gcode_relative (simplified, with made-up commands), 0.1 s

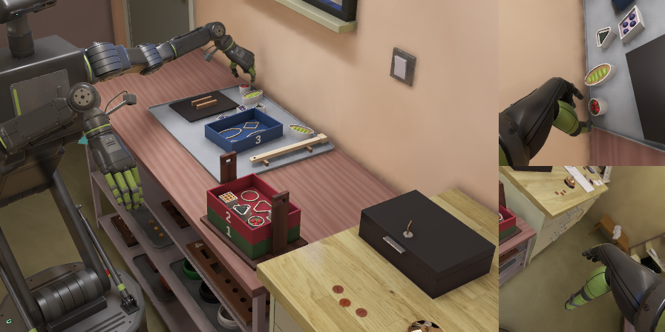R 558 -29 275, 0 0 -100, 100 0 0, 96, tips 15 -12 123, 21 106 124, 4 106 125, -13 107 122, -28 104 102. L -74 862 69, -25 35 -90, -90 -42 9, 33, tips 15 -14 124, 15 -80 125, 6 -44 74, -10 -40 66, -21 -39 60. Base. Camera 1657 -608 1108, -64 55 -54, 65 76 0

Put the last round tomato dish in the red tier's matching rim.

T2 G91 G1 X-0.3 Y0.1 Z-3.5 A0.0 B0.0 C0.0 S33.5
